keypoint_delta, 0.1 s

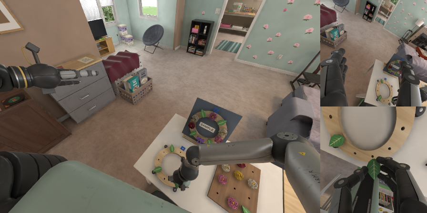R 100 768 126, -10 99 -1, 99 10 -9, 27, tips 0 -22 144, 23 15 146, 0 23 146, -23 15 146. L -305 244 394, 49 43 76, 86 -34 -37, 126, tips 0 76 145, 23 -74 147, 0 -74 147, -23 -74 147. Base. Camera 860, 0 73 68, 100 0 0

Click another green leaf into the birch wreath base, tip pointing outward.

R481509501535506498507497505t500530485i500483493m500483494r500482492 L499500500501500500501500500 B500500500
